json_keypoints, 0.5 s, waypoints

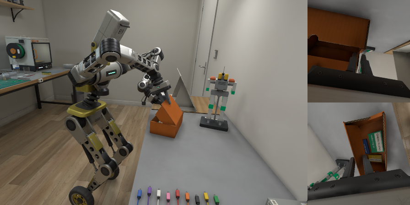R 505 -35 158, 48 1 -88, -88 -1 -48, 24. L 474 79 96, 87 -2 -50, 3 100 3, 14. Base. Camera 749 -970 488, -31 89 -33, 94 35 6
{"right": {"points": [447.5, -36.0, 263.3, 524.2, -35.0, 168.4, 485.7, -35.4, 147.4]}, "left": {"points": [370.1, 81.0, 156.4, 474.6, 96.3, 96.9, 473.5, 62.1, 96.0]}, "base": [0.0, 0.0, 0.000]}

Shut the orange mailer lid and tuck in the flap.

{"right": {"points": [400.3, -36.7, 195.0, 499.5, -36.1, 124.3, 469.1, -36.5, 94.4]}, "left": {"points": [358.7, 121.5, 187.2, 445.0, 134.6, 103.1, 442.6, 100.5, 102.3]}}
